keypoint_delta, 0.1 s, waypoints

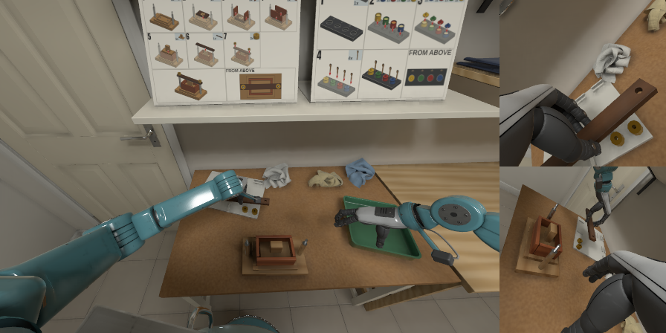R 329 494 232, 0 100 0, -81 0 58, 96, tips 15 -12 123, 21 106 124, 4 106 125. L -33 550 403, 0 100 0, -12 0 -99, 23, tips 16 -27 126, 21 -66 126, 4 -65 125. Base. Head 11 43. Camera 686, 0 68 73, 100 0 0

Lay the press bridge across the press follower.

R500500500 L545485480503499513497500485t500487497i499507498m500506498 B500500500
